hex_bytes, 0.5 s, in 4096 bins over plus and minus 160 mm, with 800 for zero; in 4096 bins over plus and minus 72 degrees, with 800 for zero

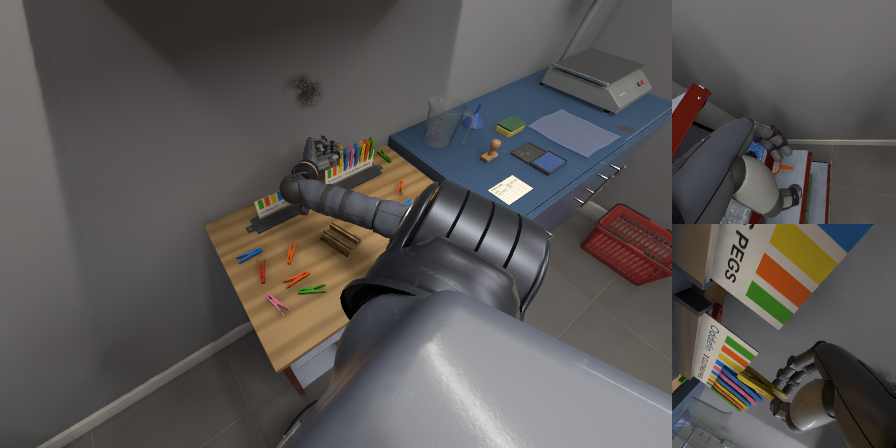R 4 508 676, 83 5 56, -56 6 83, 8, tips 15 34 124, 24 58 125, 6 56 125, -10 43 56, -22 42 51. L -610 453 -109, 0 100 0, 93 0 -35, 36, tips 15 -21 124, 24 -72 125, 6 -73 125, -10 -40 66, -21 -39 60. Base. Head -58 52. Camera 664, 0 79 62, 100 0 0

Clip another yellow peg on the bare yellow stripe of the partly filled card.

8C581480E800800800FFF8008008008008008008008008008008008008008008008008008008008008009F5800800800800800800800800800800800800800800800800800800800800
